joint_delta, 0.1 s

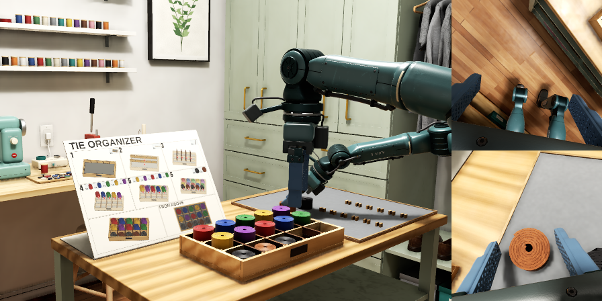R joints 99 68 -112 78 -101 34 23, 625 -495 49, 71 -6 -71, -8 -100 1, 68. L joints 125 26 -113 69 -59 97 -142, 533 183 242, 0 0 -100, 0 -100 0, 110. Torso joints 270. Base. Camera 457 1022 443, 23 -96 -16, -97 -24 2

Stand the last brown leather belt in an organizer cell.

R501501500501499501500478 B500500500
